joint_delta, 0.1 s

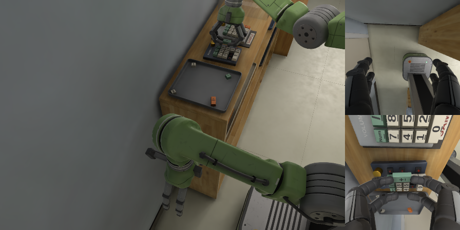R joints 26 0 55 51 137 148 -83, 497 -327 49, 0 30 -95, -100 -3 -1, 31, tips 18 -24 130, 18 23 130, -18 17 129, -18 -16 129. L joints 7 -32 72 74 118 150 -159, 419 242 63, 0 0 -100, 0 -100 0, 126, tips 18 74 147, 18 -74 147, -18 -74 147, -18 74 147. Torso joints 758. Base. Camera 284 452 749, 31 -48 -82, -90 -43 -9

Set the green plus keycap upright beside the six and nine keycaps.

R500508475504517482513485t500503499i500495499m500501500r500499500 B500500500
